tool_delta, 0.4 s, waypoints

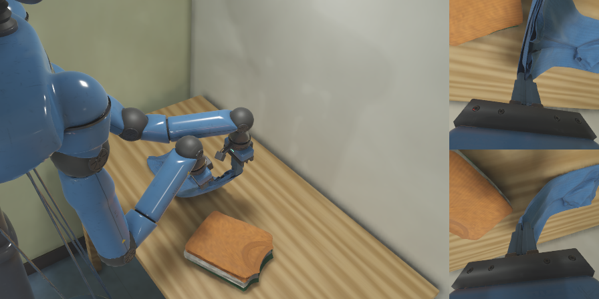R -6 1026 1065, 18 92 35, -59 -18 79, 3. L 104 1031 1146, 2 99 12, -60 -8 80, 4. Base. Camera 2016, 4 64 77, 100 -6 0

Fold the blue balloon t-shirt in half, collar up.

R491471476502500499497 L498469478502500500496
